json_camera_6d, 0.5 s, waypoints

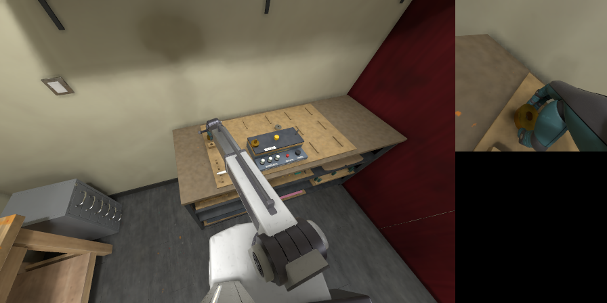R -124 -112 1095, 1 61 79, -28 -76 59, 42, tips 15 18 122, 24 75 123, 6 74 123, -8 30 75, -17 31 66. Base. Camera 1658, 0 -60 -80
{"arm": {"position": [-0.124, -0.112, 1.095], "rotation": [-0.960, 0.227, -0.166, -0.281, -0.757, 0.590], "gripper": 0.042, "thumb": [0.015, 0.018, 0.122], "index": [0.024, 0.075, 0.123], "middle": [0.006, 0.074, 0.123], "ring": [-0.008, 0.030, 0.075], "little": [-0.017, 0.031, 0.066]}, "base": [0.000, 0.000, 0.000]}

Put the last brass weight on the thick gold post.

{"arm": {"position": [-0.125, -0.118, 1.088], "rotation": [-0.960, 0.227, -0.166, -0.281, -0.757, 0.590], "gripper": 0.027, "thumb": [0.016, 0.035, 0.118], "index": [0.022, 0.065, 0.122], "middle": [0.006, 0.063, 0.121], "ring": [-0.008, 0.028, 0.068], "little": [-0.016, 0.030, 0.059]}, "base": [0.000, 0.000, 0.000]}
